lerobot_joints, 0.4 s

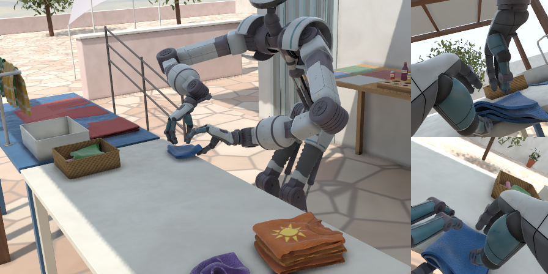R joints 100 42 -98 124 24 -70 100, 647 -13 69, 12 21 -97, 99 0 12, 44, tips 21 26 153, 29 90 155, 6 90 155. L joints 75 52 -101 122 -61 -66 126, 615 53 49, 75 -40 -53, -57 2 -82, 67, tips 21 -15 153, 30 -102 154, 6 -102 154. Torso joints 453. Base. Camera 1637 1887 747, -48 -82 -30, -85 52 -5
{"right_j1.pos": 99.9, "right_j2.pos": 42.4, "right_j3.pos": -98.4, "right_j4.pos": 124.1, "right_j5.pos": 23.9, "right_j6.pos": -70.2, "right_j7.pos": 99.5, "right_grip.pos": 37, "right_thumb_x.pos": 21.0, "right_thumb_y.pos": 26.1, "right_thumb_z.pos": 152.9, "right_index_x.pos": 29.4, "right_index_y.pos": 90.0, "right_index_z.pos": 154.7, "right_middle_x.pos": 6.0, "right_middle_y.pos": 90.4, "right_middle_z.pos": 154.7, "left_j1.pos": 74.6, "left_j2.pos": 51.6, "left_j3.pos": -100.7, "left_j4.pos": 122.5, "left_j5.pos": -61.0, "left_j6.pos": -65.6, "left_j7.pos": 125.6, "left_grip.pos": 56, "left_thumb_x.pos": 21.2, "left_thumb_y.pos": -14.7, "left_thumb_z.pos": 152.9, "left_index_x.pos": 29.9, "left_index_y.pos": -101.9, "left_index_z.pos": 154.5, "left_middle_x.pos": 5.7, "left_middle_y.pos": -102.2, "left_middle_z.pos": 154.5, "t1.pos": 453.1, "forward.pos": 0.0, "left.pos": 0.0, "turn_left.pos": 0.0}

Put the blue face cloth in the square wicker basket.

{"right_j1.pos": 94.8, "right_j2.pos": 48.8, "right_j3.pos": -99.1, "right_j4.pos": 129.4, "right_j5.pos": 4.9, "right_j6.pos": -66.0, "right_j7.pos": 105.7, "right_grip.pos": 53, "right_thumb_x.pos": 21.0, "right_thumb_y.pos": 16.1, "right_thumb_z.pos": 152.9, "right_index_x.pos": 29.4, "right_index_y.pos": 100.0, "right_index_z.pos": 154.7, "right_middle_x.pos": 6.0, "right_middle_y.pos": 100.4, "right_middle_z.pos": 154.7, "left_j1.pos": 74.5, "left_j2.pos": 51.7, "left_j3.pos": -100.8, "left_j4.pos": 122.6, "left_j5.pos": -59.9, "left_j6.pos": -65.3, "left_j7.pos": 125.4, "left_grip.pos": 44, "left_thumb_x.pos": 21.3, "left_thumb_y.pos": -20.9, "left_thumb_z.pos": 152.9, "left_index_x.pos": 29.8, "left_index_y.pos": -93.7, "left_index_z.pos": 154.5, "left_middle_x.pos": 5.7, "left_middle_y.pos": -93.9, "left_middle_z.pos": 154.5, "t1.pos": 454.1, "forward.pos": 0.0, "left.pos": 0.0, "turn_left.pos": 0.0}
